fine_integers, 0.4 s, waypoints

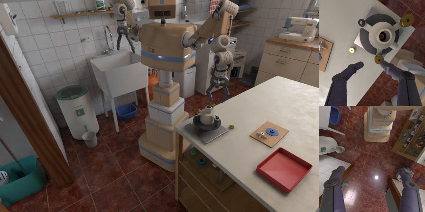R 337 -83 384, 0 0 -100, 0 100 0, 126, tips 0 -74 146, 0 74 147. L 295 556 177, 0 1 -100, 24 -97 -1, 40, tips 0 29 146, 0 -28 147. Base. Camera 1150 822 702, -66 -52 -55, -60 80 -5
33680,-8348,38414,14,-31380,53,12610,0,-7438,14612,0,7363,14674,29537,55589,17652,-31135,-3760,-44,4006,0,2885,14601,0,-2780,14654,0,0,0

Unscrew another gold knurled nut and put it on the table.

33672,-8348,38448,9,-31398,34,12610,0,-7436,14613,0,7361,14675,30002,53510,17585,-31378,-736,-55,4076,0,2892,14599,0,-2865,14654,-6,3,-3
